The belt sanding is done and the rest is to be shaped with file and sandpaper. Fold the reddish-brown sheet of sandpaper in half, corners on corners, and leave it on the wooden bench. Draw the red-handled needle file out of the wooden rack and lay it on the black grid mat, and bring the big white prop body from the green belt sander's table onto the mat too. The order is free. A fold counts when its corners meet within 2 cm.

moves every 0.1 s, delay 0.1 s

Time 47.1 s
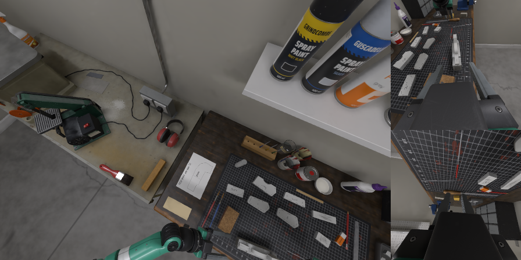C568 R631682171565570472539500592026e532629179 L535673195582550474469500405062e430628188

hold
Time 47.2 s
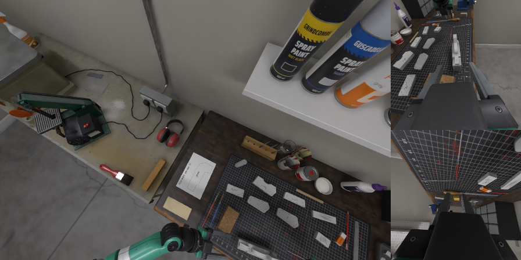C568 R631682171565570472539500592026e532629179 L535673195582550474469500405062e430628188

done
